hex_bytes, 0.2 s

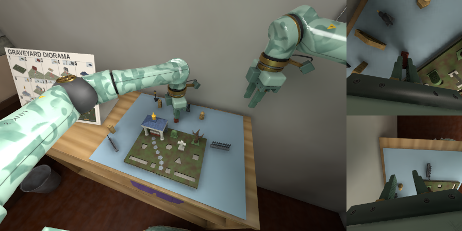R 271 299 345, 0 100 0, -6 0 -100, 39. L 14 425 388, 0 100 0, 22 0 -97, 11. Base. Camera 1281, 0 74 67, 100 0 0

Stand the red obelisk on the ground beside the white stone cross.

7F37FB8047FF80081CA4F7FA8137E4800800800FF8800800800
